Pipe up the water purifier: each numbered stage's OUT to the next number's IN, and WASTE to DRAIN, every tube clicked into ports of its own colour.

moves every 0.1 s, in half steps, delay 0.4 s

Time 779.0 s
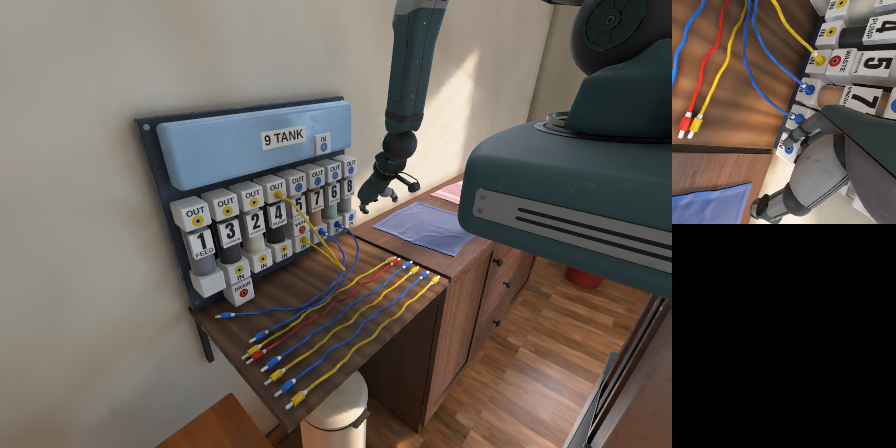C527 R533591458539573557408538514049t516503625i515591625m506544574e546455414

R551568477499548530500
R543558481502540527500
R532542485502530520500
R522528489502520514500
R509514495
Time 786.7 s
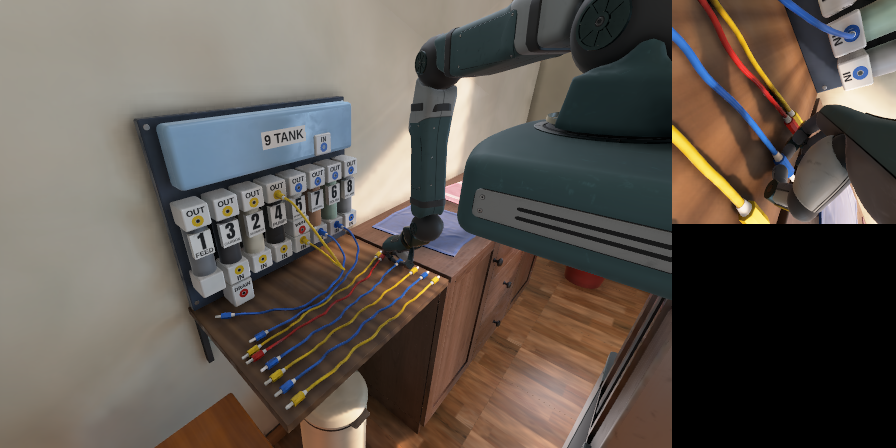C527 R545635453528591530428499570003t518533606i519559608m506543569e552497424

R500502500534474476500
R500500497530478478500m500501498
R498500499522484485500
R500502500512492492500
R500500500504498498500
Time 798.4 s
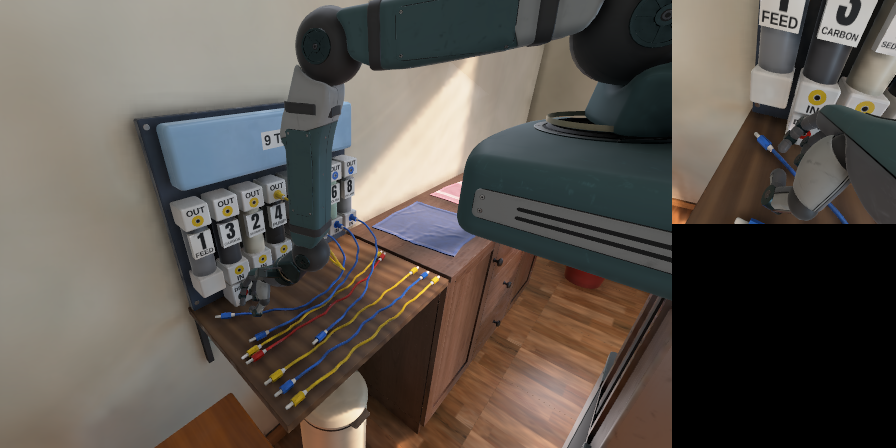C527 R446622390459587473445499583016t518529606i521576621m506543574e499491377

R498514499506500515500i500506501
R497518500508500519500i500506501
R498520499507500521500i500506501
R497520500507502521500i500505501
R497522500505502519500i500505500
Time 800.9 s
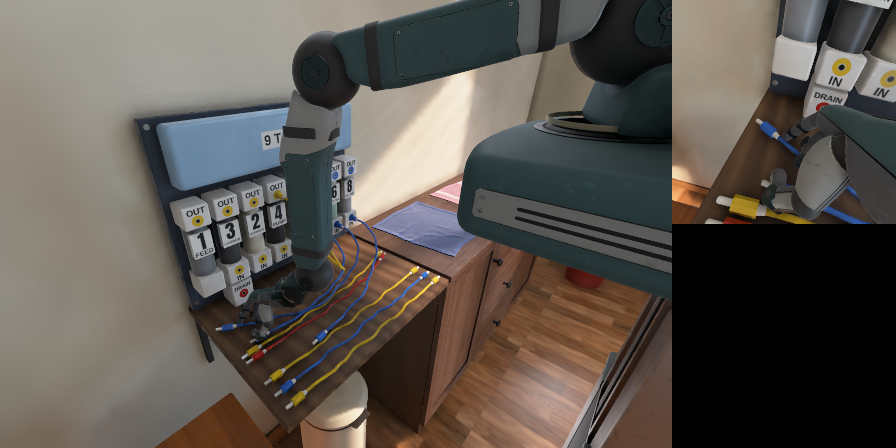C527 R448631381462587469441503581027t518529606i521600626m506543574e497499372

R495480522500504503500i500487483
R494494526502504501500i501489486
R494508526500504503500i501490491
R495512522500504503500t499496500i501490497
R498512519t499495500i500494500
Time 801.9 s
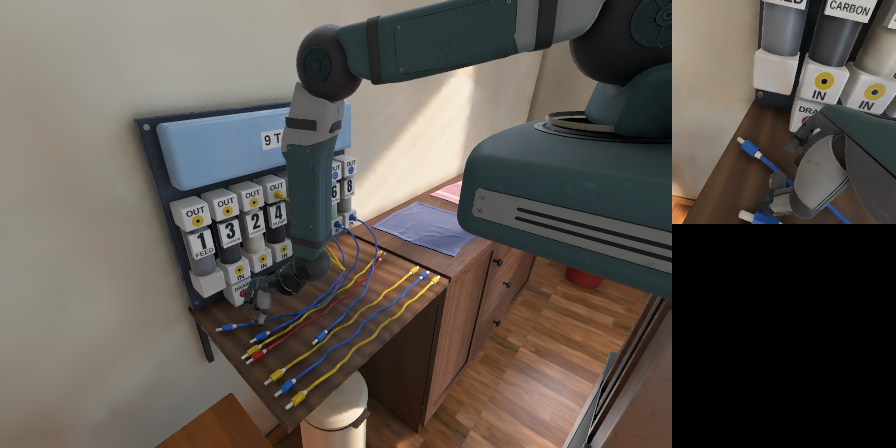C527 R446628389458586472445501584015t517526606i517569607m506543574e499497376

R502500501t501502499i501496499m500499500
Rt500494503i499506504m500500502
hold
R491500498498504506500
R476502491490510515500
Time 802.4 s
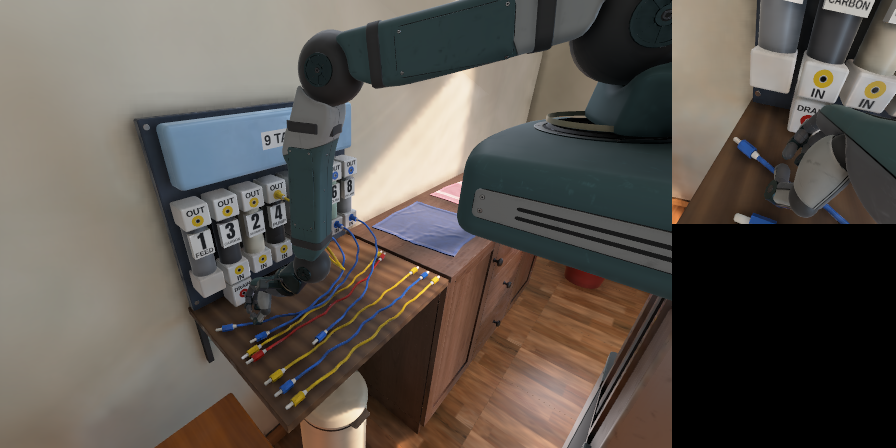C527 R446629390458586473446500584000t518539602i520555602m506543572e499498376

R466506488487514523500
R460508489486514524500
R460512489484514523500
R463520489484512523500
R473524492488508518500
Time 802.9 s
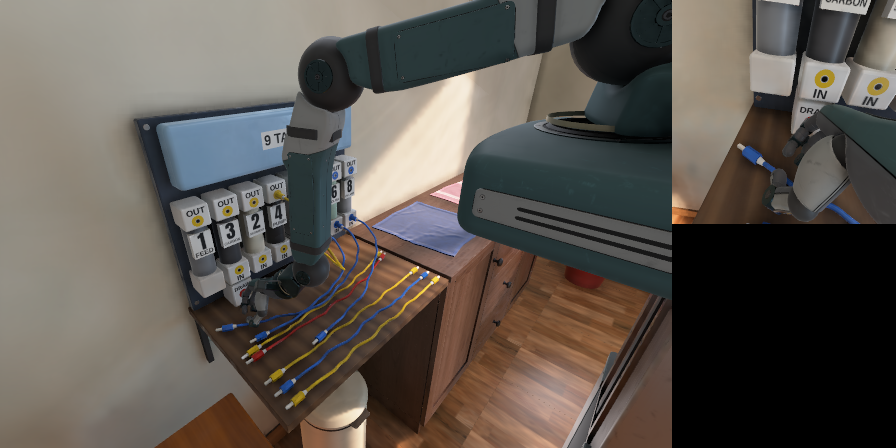C527 R442629388448580471451500587011t517529606i518565608m506544574e499502375

R485524496494504511500
R494516501496502505500
R500508500
R502504501500500500500
hold
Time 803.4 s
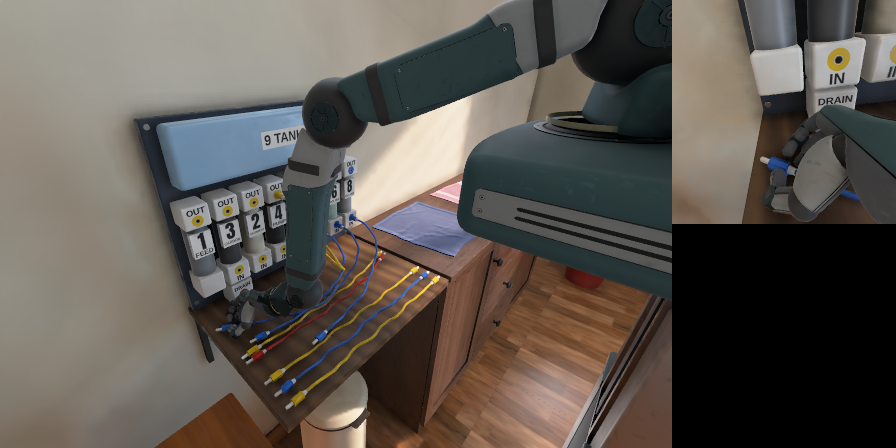C527 R433634386433567467458503591011t518529606i518565608m506544574e500515371

hold
Rt500505500i500495500
hold
Ri501495500
Rt500498500i501495500
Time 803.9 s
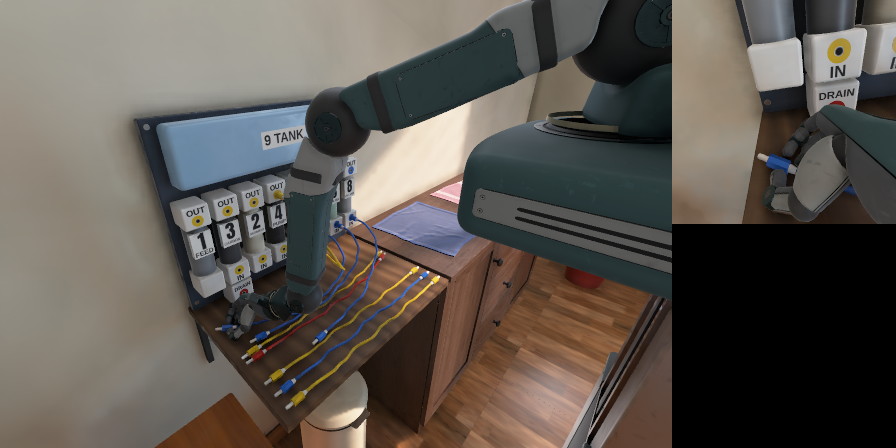C527 R432635386432566468459503591011t518529606i518565608m506543574e501516371

Ri501495500
Rt500500499i500498499
Rt500504498i500497498m500500499
Rt501507498i501495497m500500497
Rt500507497
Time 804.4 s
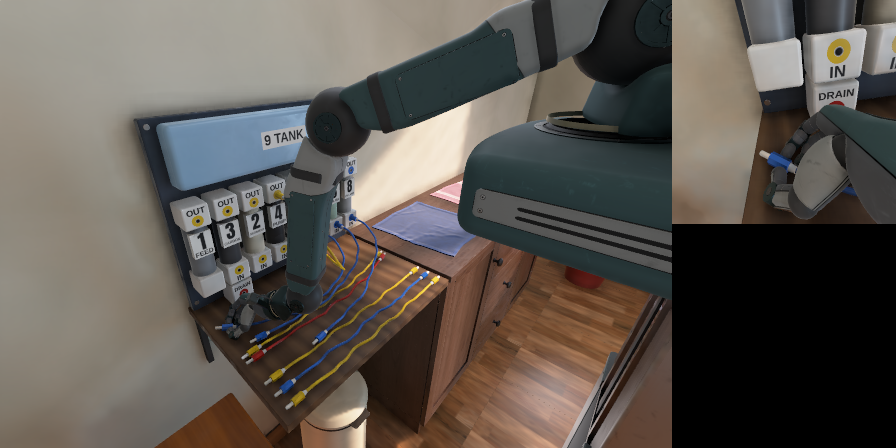C527 R432635386432566468459503591006t518530607i519558609m506543574e501516371

Ri501494497m500500497
R500502497501498498500m500500497
R500500497505496494500m500500497
R500500500510490485500t500506498m500500497
R500500500515484478500t500505498m500500497
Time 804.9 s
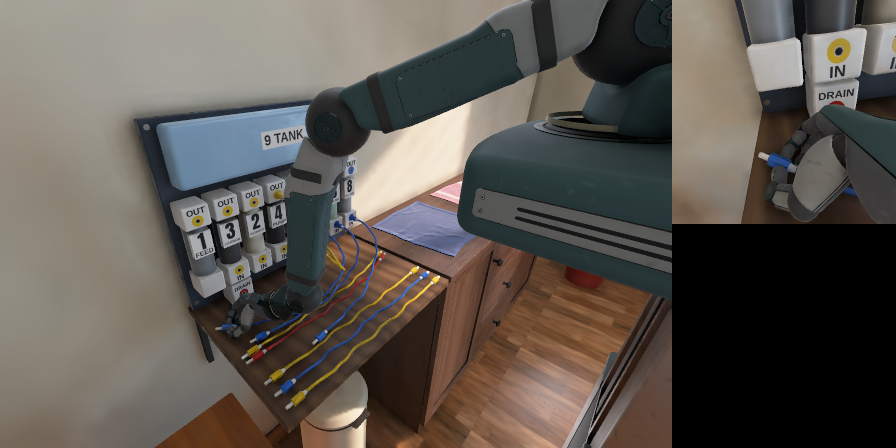C527 R433635386432566468459503591004t518533606i519558608m506544572e501516371

R498500499516482477500t500503499i501496498m500500497
R498500499515484478500m500500497
R498498499510488485500m500500497
Rm500499498
R500500500501498498500
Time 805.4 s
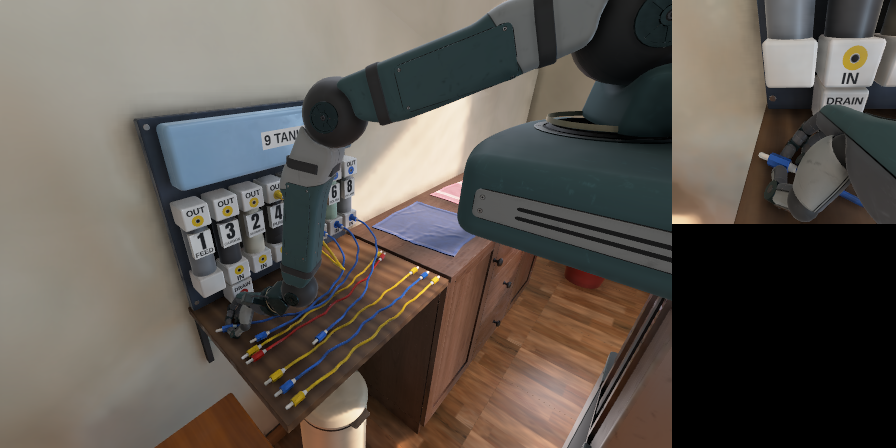C527 R433635386446578469450500587004t518533606i518558608m506545569e500511371

Rm500499500
hold
Rt500506497i501493497m500500501
Rt501511494i502489494
R500492500t501515492i503485491m500500499
R503480502m500501497
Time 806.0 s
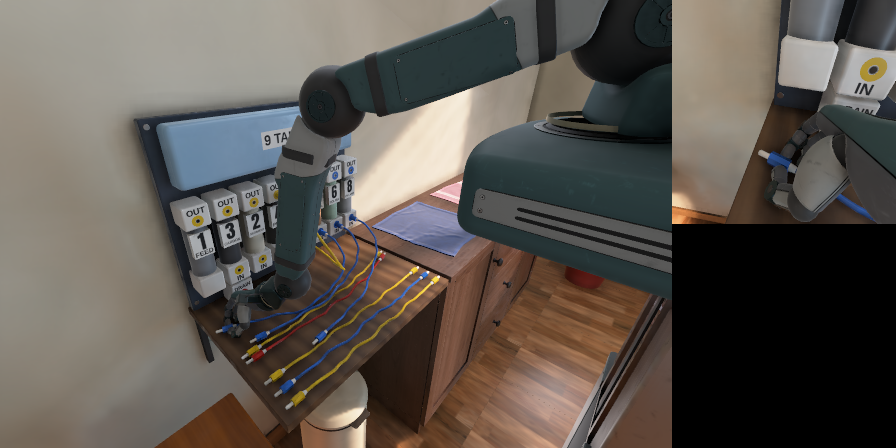C527 R433635386453583469445500584004t518533607i519558608m506544566e499509371

R508462506500502500500m500500497
R518446507m500501498
R527426508500504500500t502515493i503484491
R538412510500504500500i503484490
R552408506500506500500t503518491i504482488m500500499
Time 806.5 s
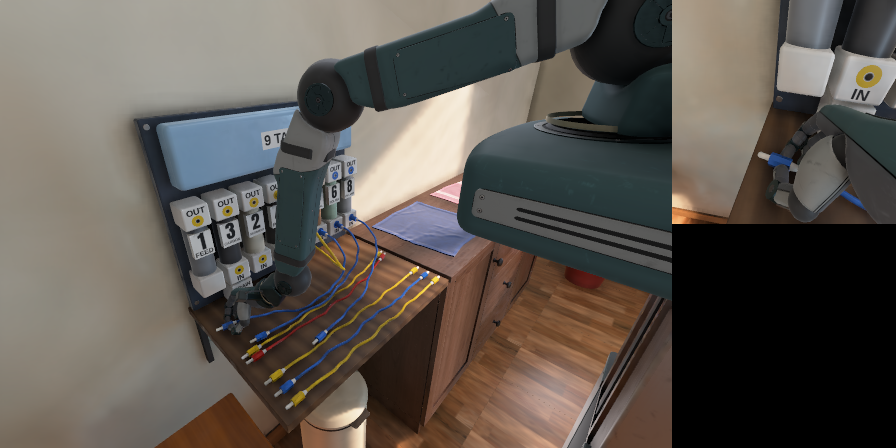C527 R434631387453583470446500584002t517534605i518558608m506545564e498504372

R568416498t504521488i504479485
R581430488500504500500t504523485i504477482
R590444480498504499500t505526483i506475480
R597454475498504499500t505528480i507473477
R601464470500504500500
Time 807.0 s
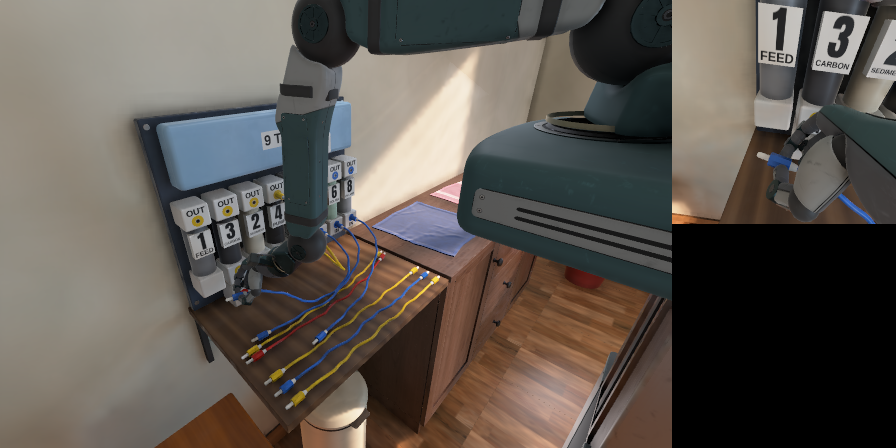C527 R446609388452583472449500586002t517534606i519557608m506545563e499480376

R605472468500504500500
R606476469497506500500i507473477
R604476475497510500500
R606476482496514502500
R607476498492522504500
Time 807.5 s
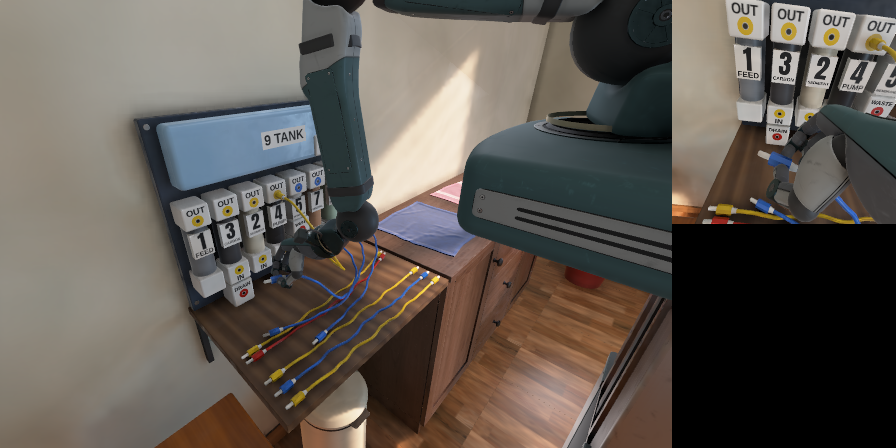C527 R472598382451583474453500588002t517535606i518558608m506545563e502469378

R602476520489534504500
R592478545488540503500
R579480565486544499500
R562482583485544496500
R548482594484542495500
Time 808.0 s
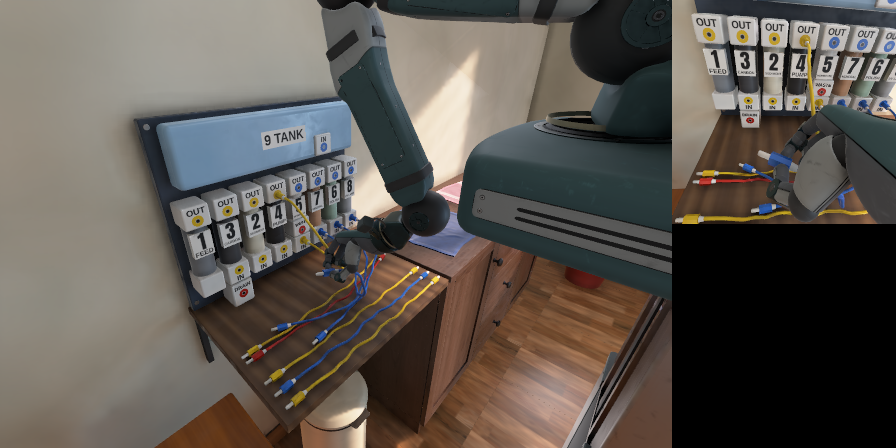C527 R499590381444580478469504595001t517535606i518558608m506545563e506470387

R533482603484540495500
R519480607482538496500
R508478609480538499500
R499476607478536503500
R492474606479536504500
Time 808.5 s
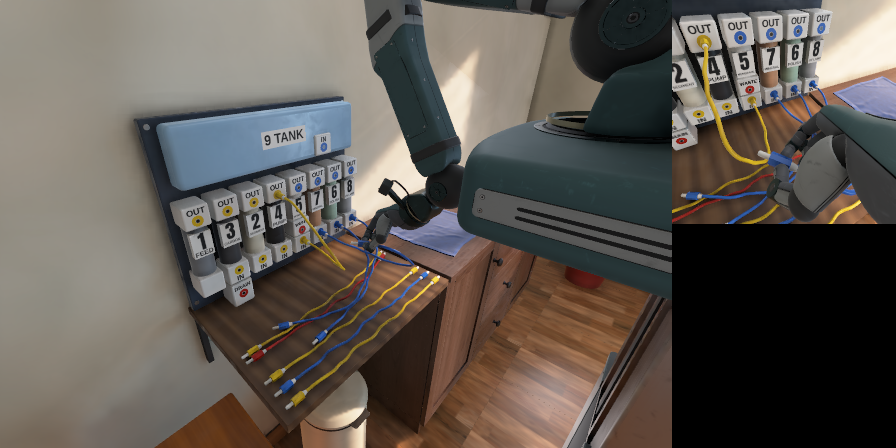C527 R514585402440579490508518598001t517535606i518558608m506545563e525458403

R488474605481534505500
R483474604479534507500
R481474605479534507500
R482476596481532505500
R484476584483528505500
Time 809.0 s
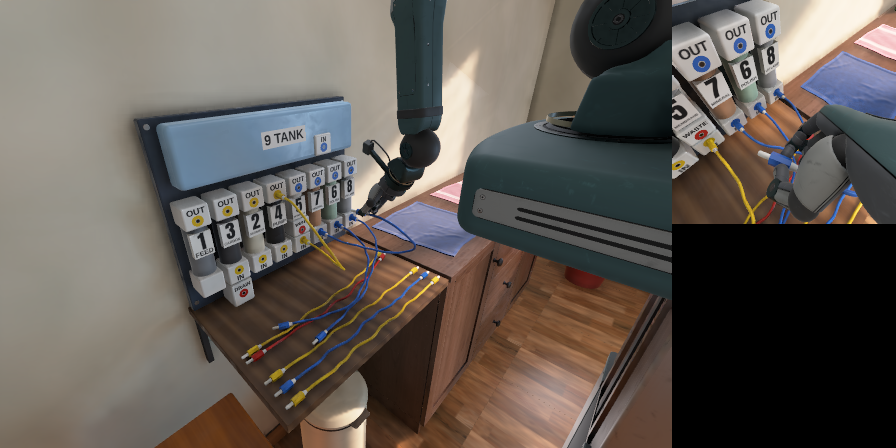C527 R512579430435576495538537585001t517535606i518558608m506545563e540442403

R485480570485524503500
R489484555488520503500t505527481i507473476
R490488541492514501500
R495492529494510501500
R496494518497506500500t505524484i507475479
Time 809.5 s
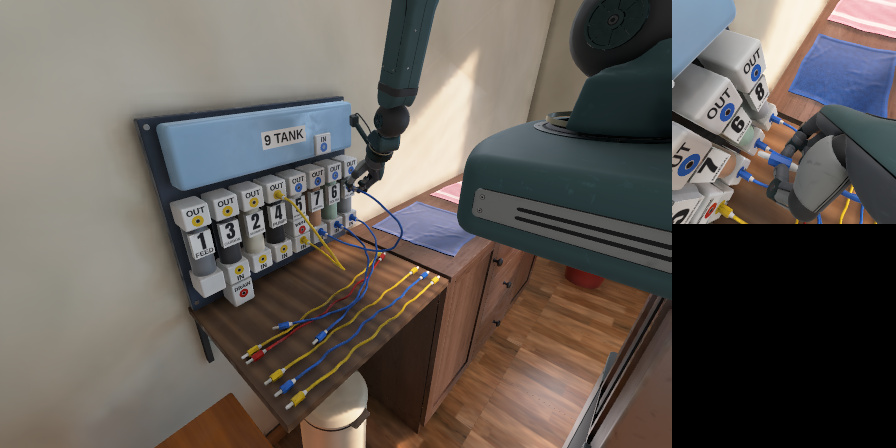C527 R506573454431572501556553564001t517535606i518558608m506545563e544439403

Rt504521487i506477482m500500499
Rt504518490i505480485m500501498
R503500500t503514493i504483489
Rt502512494i503485490
Rm500500501
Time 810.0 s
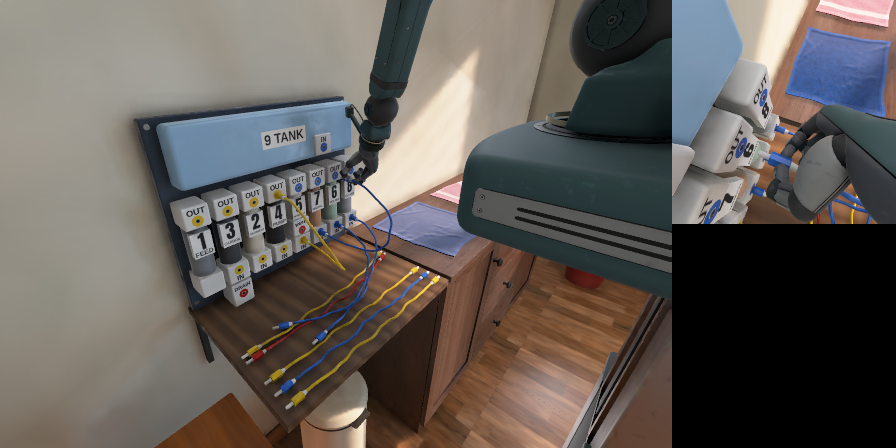C527 R505571461430571503560556556002t518535606i518558608m506545562e544440404

R499500502
R492500507504494498500
R487502513507490498500
R487502513506492499500
R490500510503496500500
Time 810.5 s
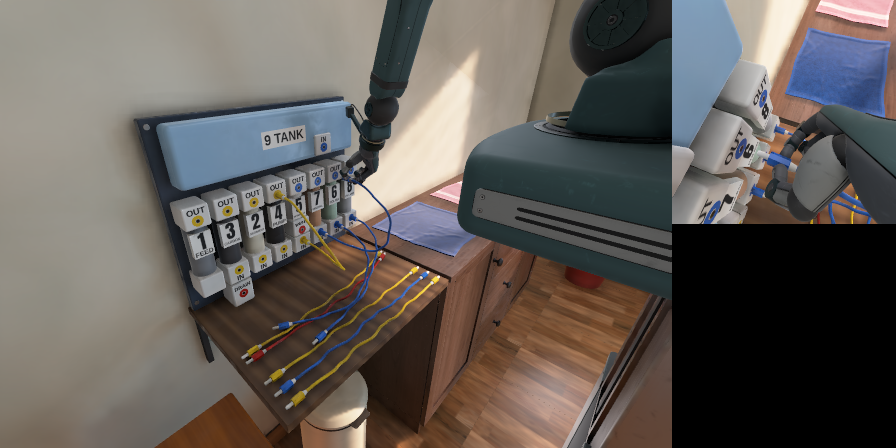C527 R505571461430571503560556556003t518534606i519557608m506546561e544440404

R492500507
R495500506
R495500506
R495500506
R493500505
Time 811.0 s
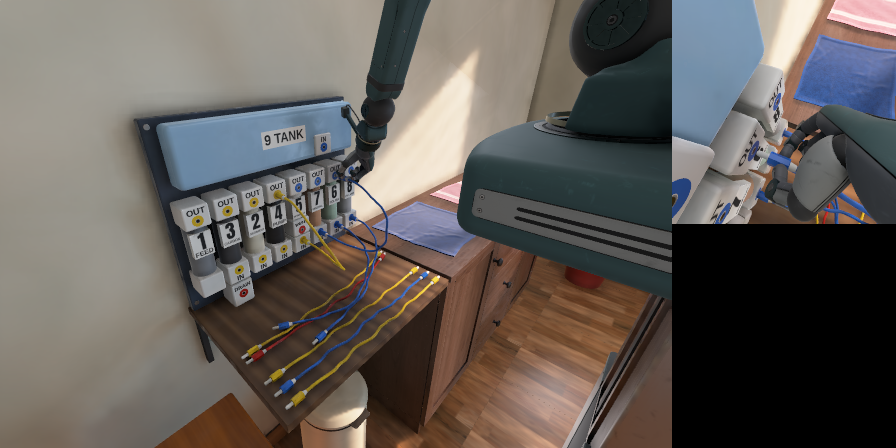C527 R502571464430572502557554562003t518534606i520557608m506546562e543442405

R495498503
R498498503
Rt502516493i503482487m500499501
Rt503519490i504480484
Rt503521488i504478482
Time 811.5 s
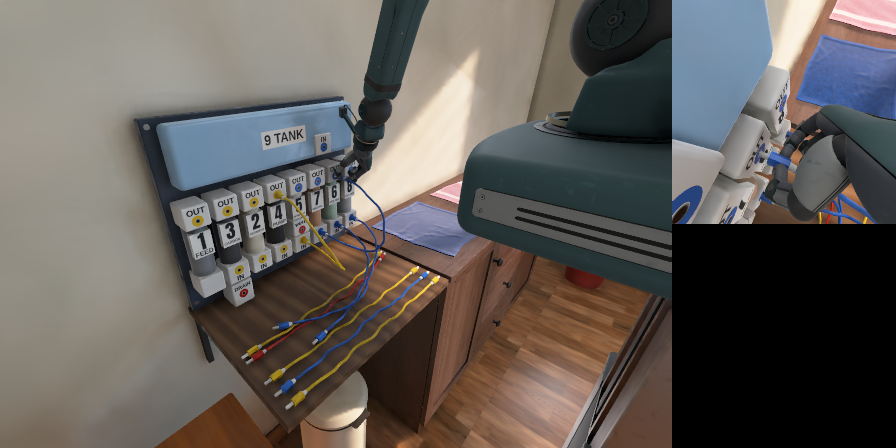C527 R501571465430572502557554561003t518534606i520558608m506546562e543442405

Rt504525484i506475478
R496498505498500499500t504523487i506477481
R491496508494500498500t504525484i506475478
R488496511t505528482i507473476
R486496514
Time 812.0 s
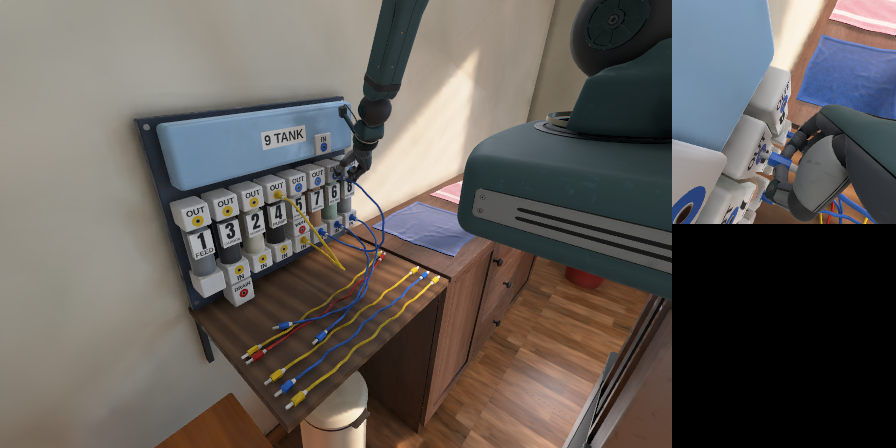C527 R501571465430572502557554562002t518534606i519557608m506545563e543442405

R484496513t505527482
R483496515i507473475
R481496518
R478494521t505527480i507473477
hold
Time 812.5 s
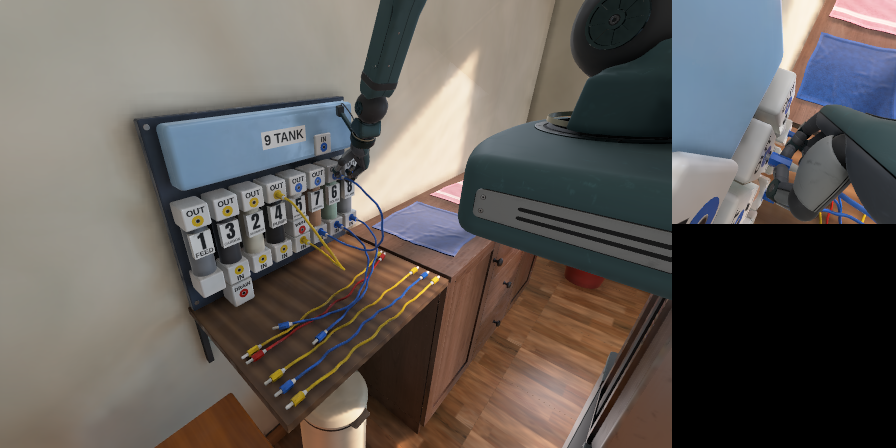C527 R499570466431573500558555560002t517535606i518558608m506545563e542443406

R485494516503498500500
hold
hold
R494498508t503515491i504483490
R499500502t500499500i500499500
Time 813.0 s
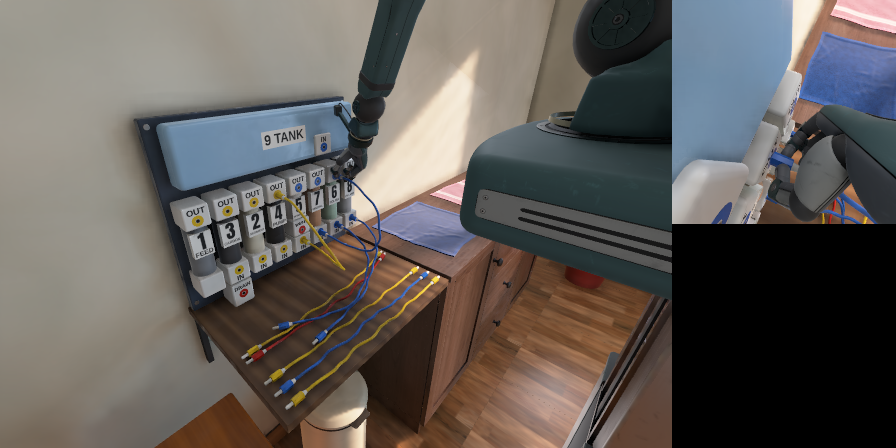C527 R498570467431573500558556559001t516536605i518559608m506545563e542444406

R500500500t500498500i500502500
Rt500496501i500504500
Rt500493501i499506499m500499503
R501498498500500500500t501493502m500499507
R516478500500504500500t501497500m500498507
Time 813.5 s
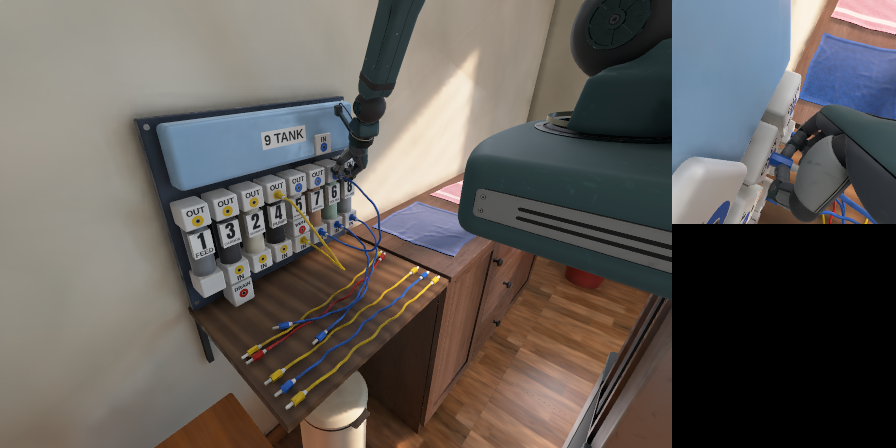C527 R498570467431572500558555560003t516534606i518560609m506545563e542443406

R531456497i500500499m500500506
R535440469506498499500t501501499m500500505
R533440437512492502500i500499500
R522466408512488502500
R516498390508484499500m500500501
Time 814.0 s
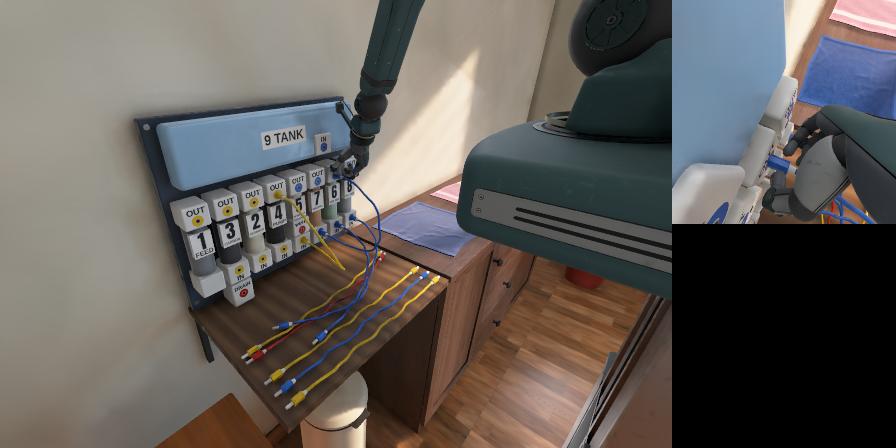C527 R501566467431572501559555559012t517528607i517566608m506543570e544439404

R510524385507484501500
R508538387506484502500
R507548388508486503500
R508552391509484505500
R506558393509484505500
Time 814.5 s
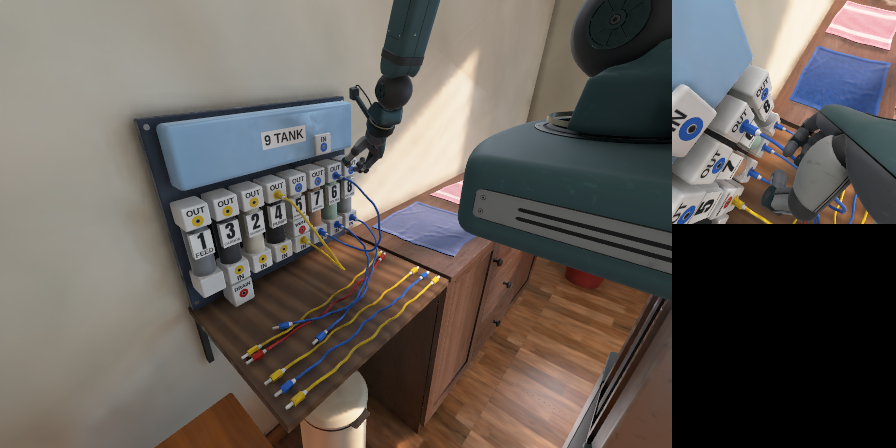C527 R508560443430572500551549570011t518528606i517565608m506543574e547427394

R505562397509484507500
R504568398511482509500
R500570400511480509500
R492572404511478509500
R484576411510474510500
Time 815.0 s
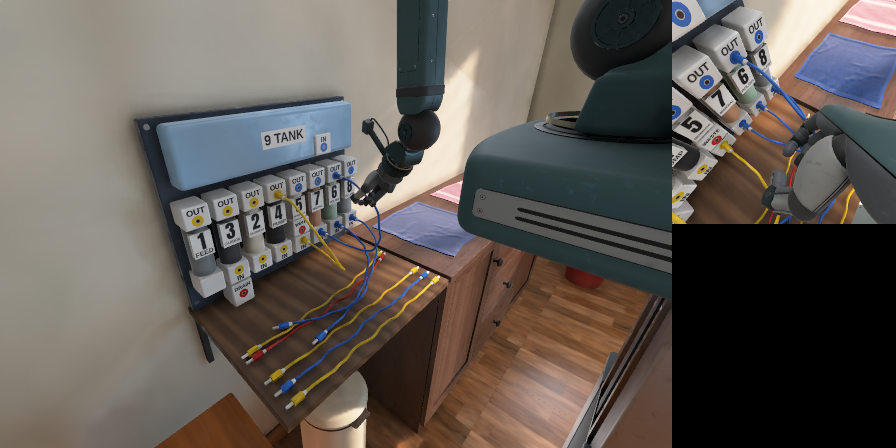C527 R510574415428569496538545581011t518529606i517565608m506543574e535439398

R470584422513472510500
R457590438515470510500
R443592460519466508500
R431592478523466506500
R425592491527466504500
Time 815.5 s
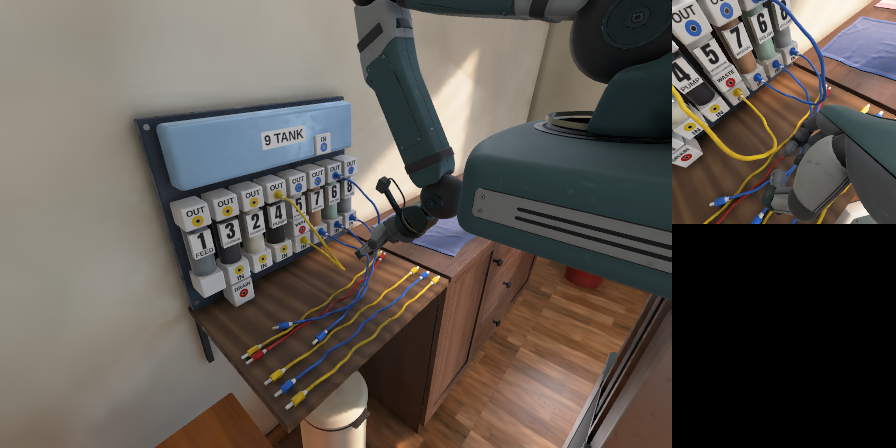C527 R508592392424564487518539590011t518529606i517565608m506543574e517467399

R426588500530468504500
R431578506529474502500
R441564510526478503500
R457546509520484501500
R471530508513490500500
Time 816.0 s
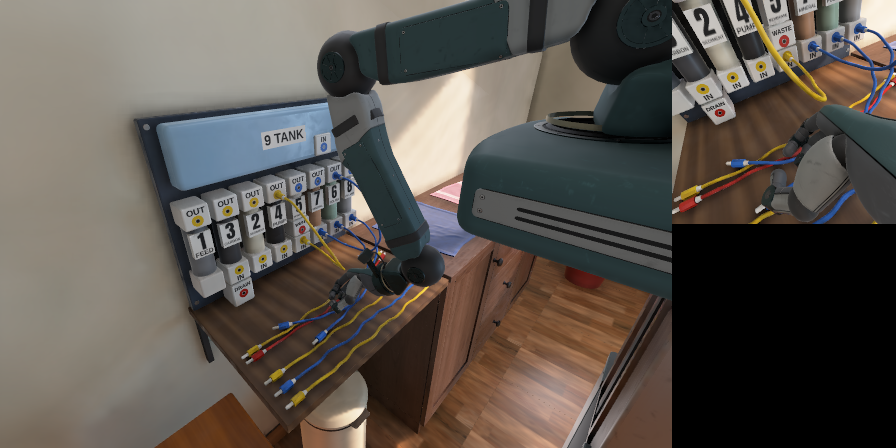C527 R490619384427564478485516597011t518529606i517565608m506543574e505502386

R485514506
hold
R502500501500500500500
hold
R499500502
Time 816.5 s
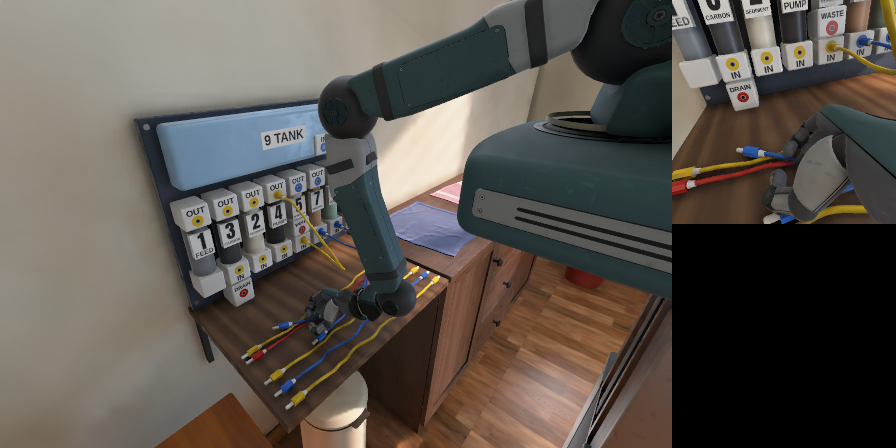C527 R480631386429567478472501596011t518529606i517565608m506543574e505513382

R485498503501498498500
R469494506501496498500
R460494509502496497500
R460496509502494497500
R460502509502494497500
R461506507501496496500
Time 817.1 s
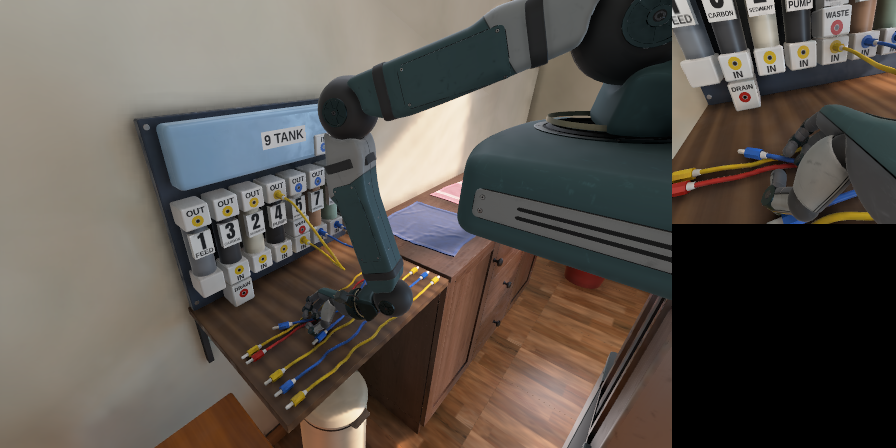C527 R476630386429567478471501596011t518529606i517565608m506543574e504512382

R471512508
R483516505501498498500
R491514508
R494510513500502500500
R496506518
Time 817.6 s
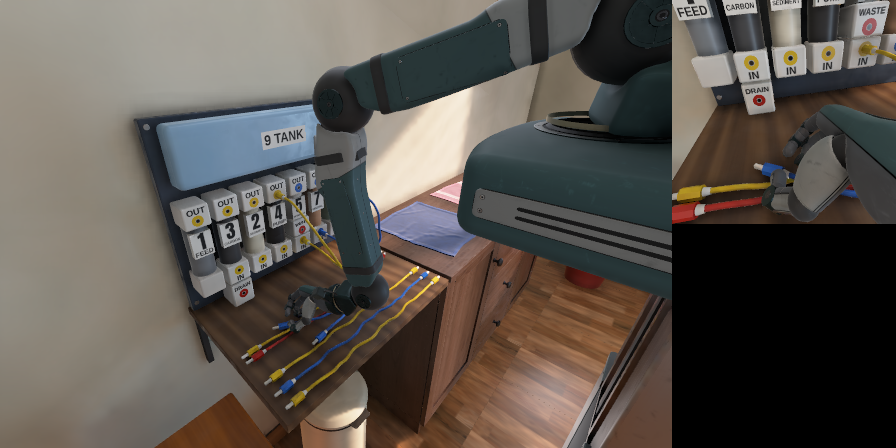C527 R467631388432570476467500594011t518529606i517565608m506543574e503510380

R496502518500504500500
R496502517
R496502517500502500500
R495504516500502500500
R496506515500502500500t499501501
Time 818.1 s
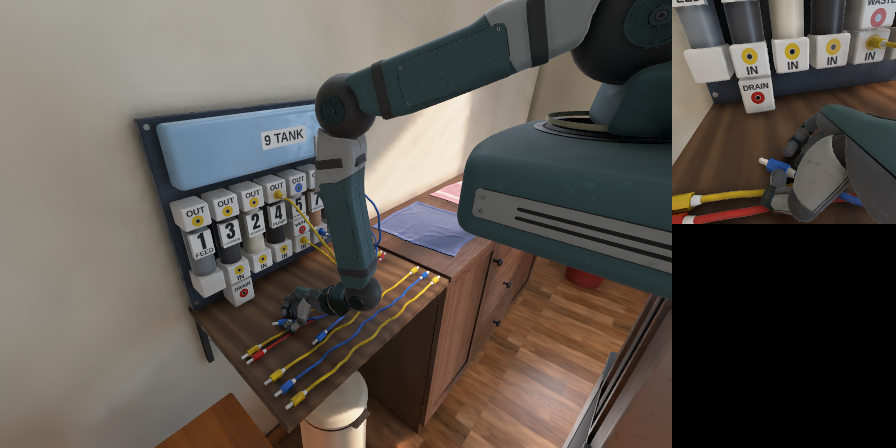C527 R465634392432570477468500595011t518528606i517565608m506543574e504512381

R497506510
Rt498502500
hold
hold
Rt498502499i500495500
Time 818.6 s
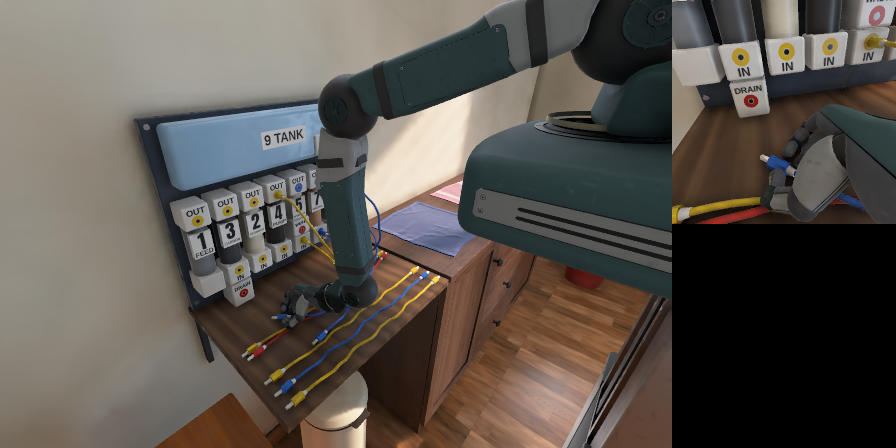C527 R464635395432570478470500595012t519527607i517565608m506543574e505512383

Rt499501499i501495500
Ri501495500
Ri501495500
Ri500495500
Ri500495500
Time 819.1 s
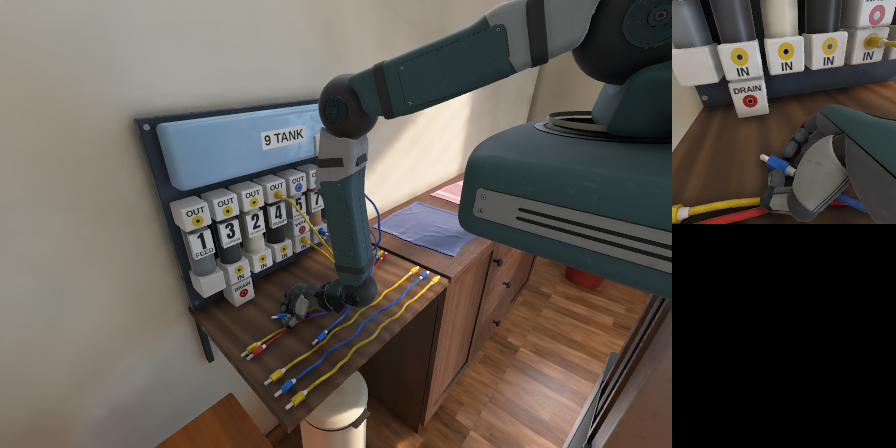C527 R464635395432570478470501595010t519527607i518562608m506543574e505512383

Ri500495500
Ri500499499
Rt499504499i501497498
Rt499507498i501495497m500500497
Rt499508498i501494497
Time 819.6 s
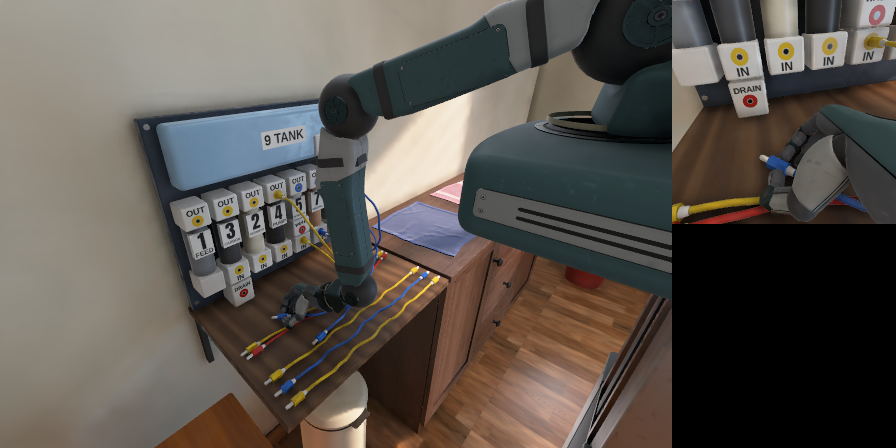C527 R464635395432570478470500595007t519527607i518556609m506543574e505512383

Rt499506497m500500497
Rt498506497i501492496m500500497
Rm500500497
Rt498506497m500500497
hold
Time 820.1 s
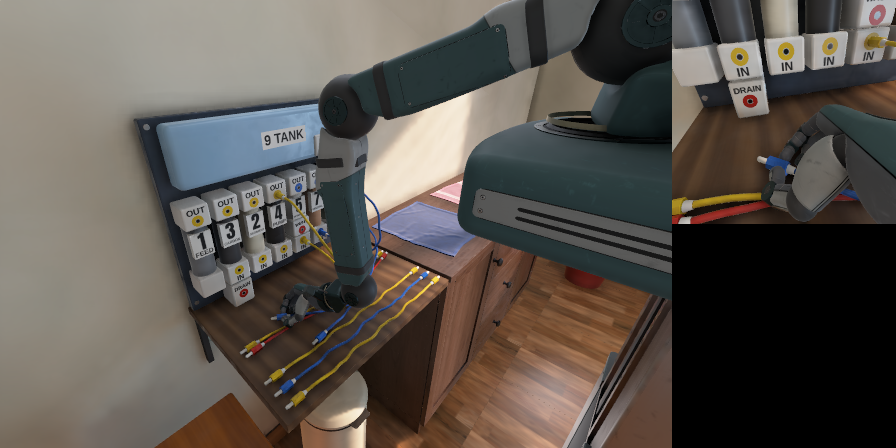C527 R463635395432570479470500595004t520531607i518556609m506544571e505512383

Ri502491495m500500497
hold
hold
R497492498501498498500t499507496i502489494m500500497
R491480495502496497500t499510494i503486492
R479464491503490492500t500511494
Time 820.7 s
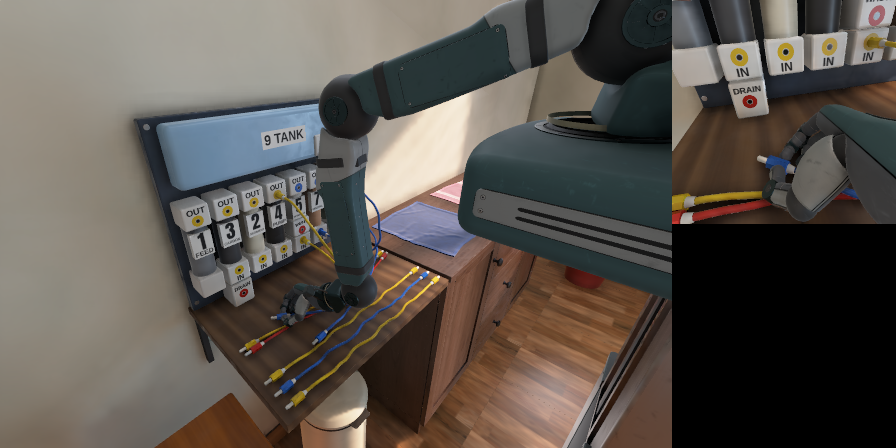C527 R463635395432570479470500595003t520532607i518556609m507544567e505512383

R470454486507486488500m500501498
R461454484510482485500t500511494
R455460482508480483500
R449468477509478482500
R447478476511476480500
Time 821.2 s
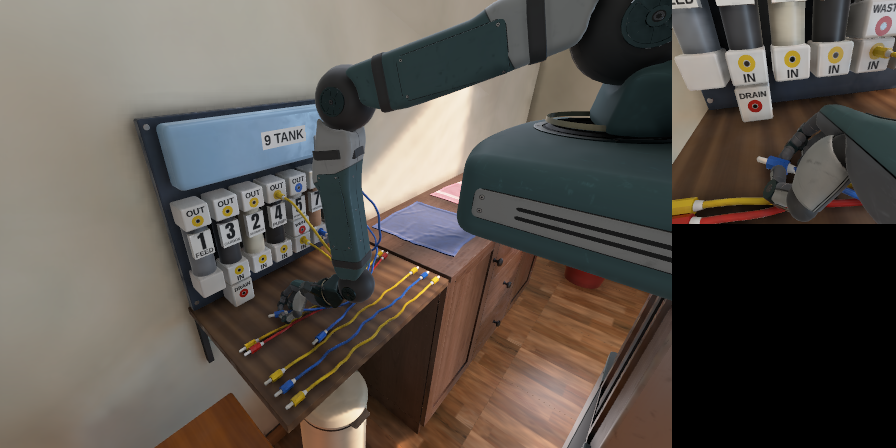C527 R461629394436573477466499594003t519532607i518556610m507544564e502503382

R446492478513472477500
R450508483513472477500
R465530483511476480500
R484546485507484485500
R500548487503490492500
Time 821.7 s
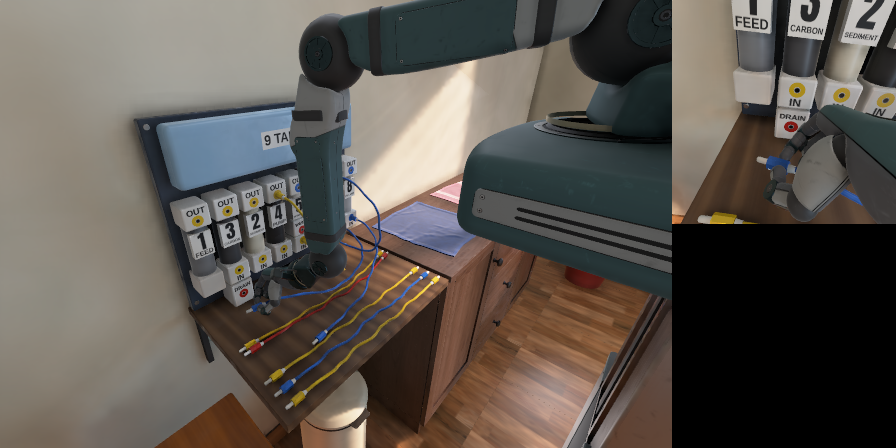C527 R449622389454585473447498585003t519533607i518556610m507545563e499491376

R507540491
R509532495
R507524498
hold
R502504501
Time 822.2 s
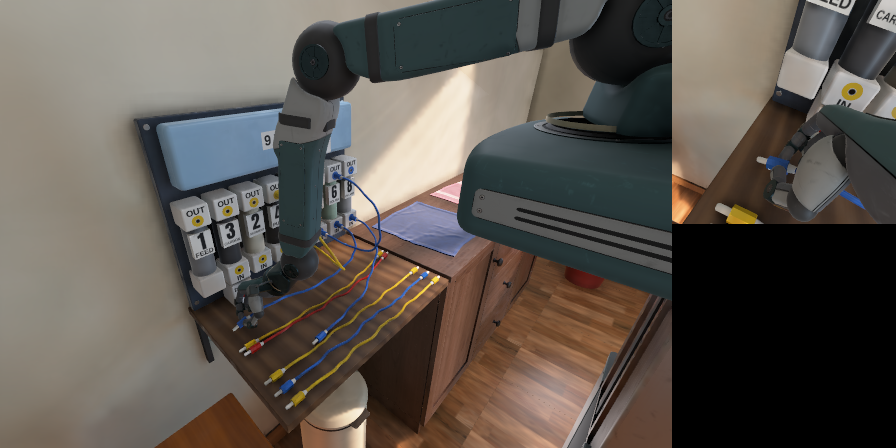C527 R444631385470592474434500575003t519533607i518556610m507545563e498499373

hold
hold
hold
hold
Rt500506497i502493496
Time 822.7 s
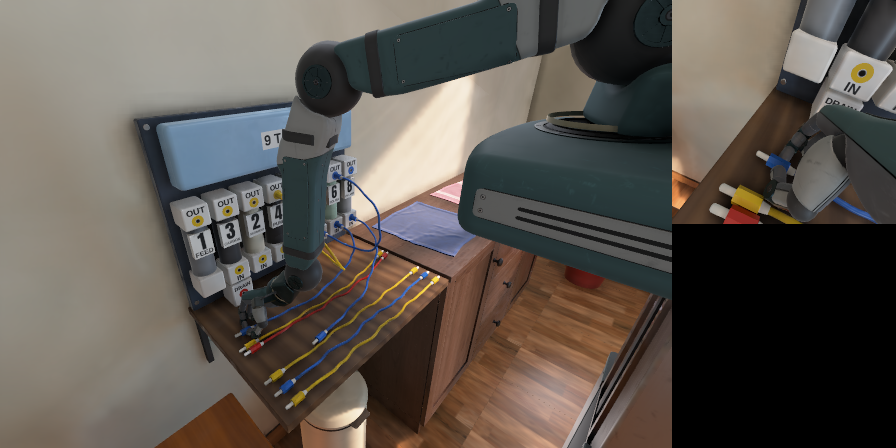C527 R445635385470592474434500575003t519533607i518556609m507545563e498502373

Rt499500500i500499500
Rt500498500i500502500
Rt500495502i499504500
Rt499492500i499510499m500499503
Rt498492499i499510498m500499507
Ri500506498m500498507
Rt499499499i500501499m500499507
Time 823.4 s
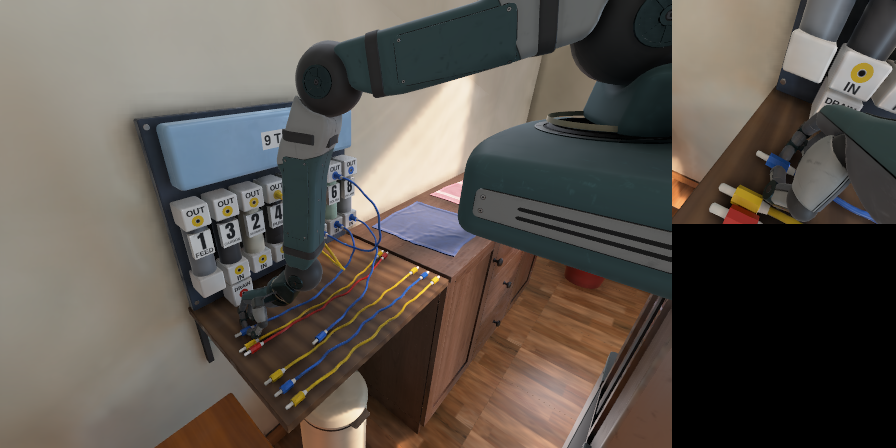C527 R445635385470592474434500575006t519530607i518558610m507545563e498502373

Rt499502500i500498500m500500505
hold
Rt500504500m500501502
Rt501504500
R501494498
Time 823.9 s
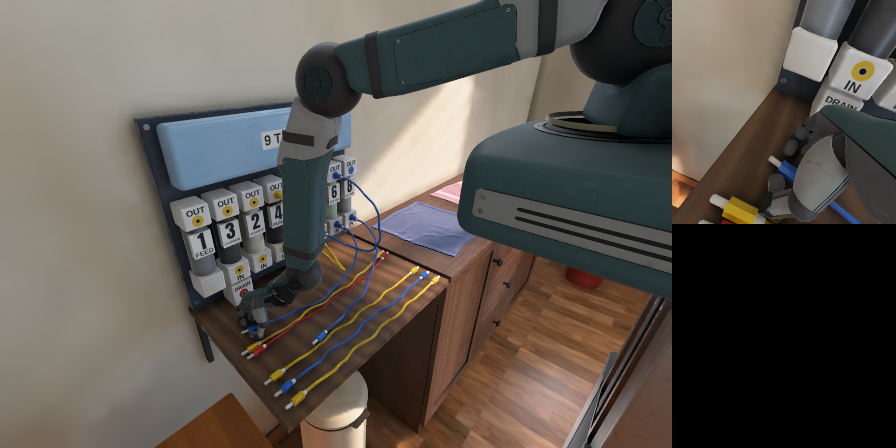C527 R445635385470592474434500575016t517524606i518566607m507543572e498502373

R502482497
R504466495t500501500
R507456495
R505462497
R502480497
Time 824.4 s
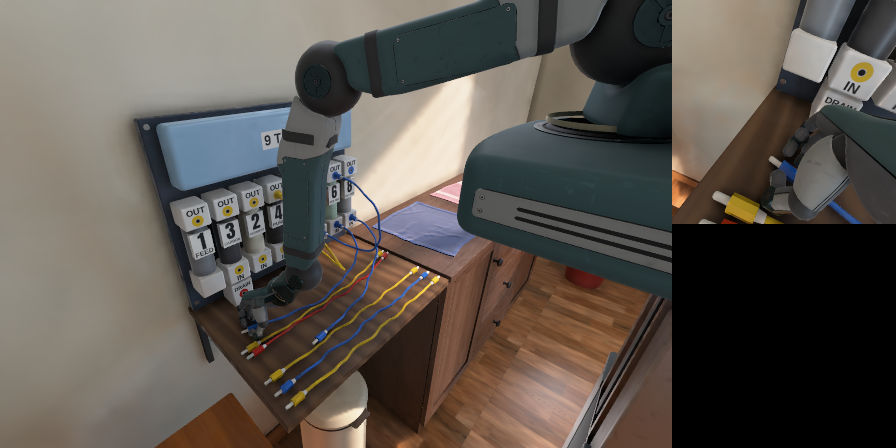C527 R445634384470592474434500575011t518528607i518565608m507544574e498500373

hold
hold
hold
R524496499501500498500
R549492496502500497500
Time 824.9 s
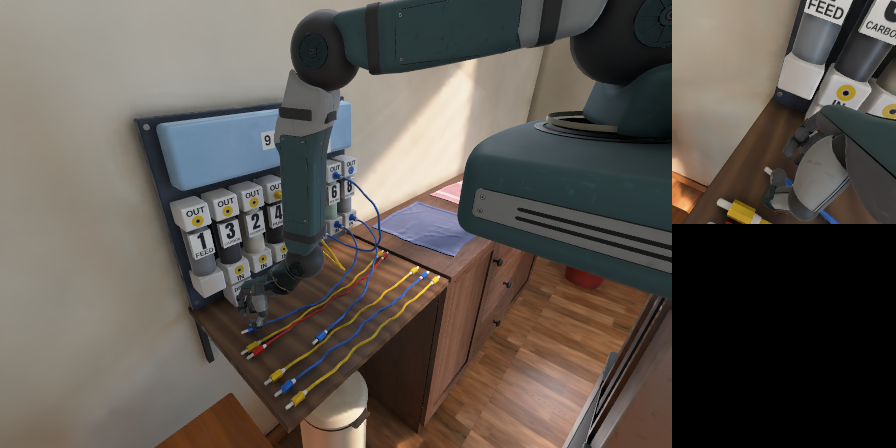C527 R446626384470592474434500575010t518529607i518565608m507544574e497493373

R576488494504498495500
R595488494506496492500
R603490493507496491500
R605494494507496491500
R603502493509494492500
R601510491510494490500
